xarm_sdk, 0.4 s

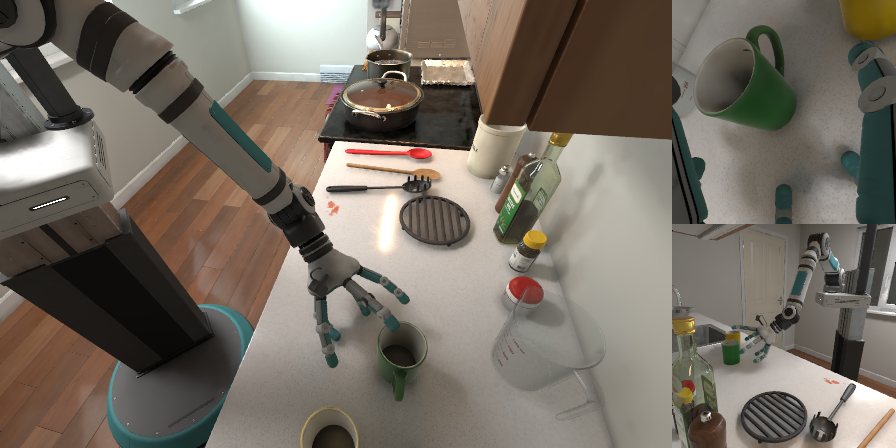R 548 508 970, 76 10 -65, -64 -8 -76, 150, tips 0 -118 127, 85 -28 147, 39 53 147, -39 53 147, -85 -28 147. Camera 750 354 1499, -61 34 -72, 53 85 -5
arm.set_servo_cartesian([547.9, 507.8, 970.2, -130.2, -0.1, -82.7])
arm.set_gripper_position(808)
arm.move_thumb(0.0, -118.5, 126.9)
arm.move_index(85.5, -27.8, 146.7)
arm.move_middle(38.7, 52.9, 146.6)
arm.move_ring(-38.7, 52.9, 146.6)
arm.move_little(-85.5, -27.9, 146.7)

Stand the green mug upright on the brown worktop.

arm.set_servo_cartesian([588.3, 525.6, 973.6, -129.7, -0.3, -82.6])
arm.move_thumb(0.0, -118.2, 126.7)
arm.move_middle(38.8, 53.1, 146.6)
arm.move_ring(-38.8, 53.1, 146.6)
